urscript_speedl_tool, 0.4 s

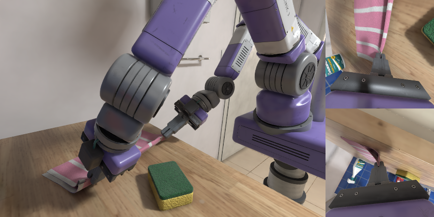R 14 230 482, -75 54 -38, 66 53 -54, 2. L -127 235 302, -43 84 33, 65 54 -54, 3. Camera 1178, 0 31 95, 100 -1 0

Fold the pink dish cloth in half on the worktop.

speedl(in_tool([0.005, 0.021, 0.006, 0.01, 0.01, -0.02]), a=5) # right
rq_move(255) # right
speedl(in_tool([0.001, 0.023, 0.007, 0.00, 0.00, 0.00]), a=5) # left
rq_move(255) # left
